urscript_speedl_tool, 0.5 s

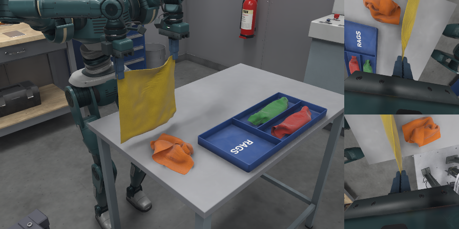R -173 380 933, -1 100 1, 67 1 -74, 2. L 1 376 1099, 0 100 -1, -67 1 74, 2. Base. Camera 665, -1 49 87, 100 2 0

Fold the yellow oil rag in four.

speedl(in_tool([0.000, 0.000, 0.000, 0.00, 0.00, 0.00]), a=5) # right
rq_move(255) # right
speedl(in_tool([0.000, 0.000, 0.000, 0.00, 0.00, 0.00]), a=5) # left
rq_move(255) # left
set_base([0.000, 0.000, 0.000])
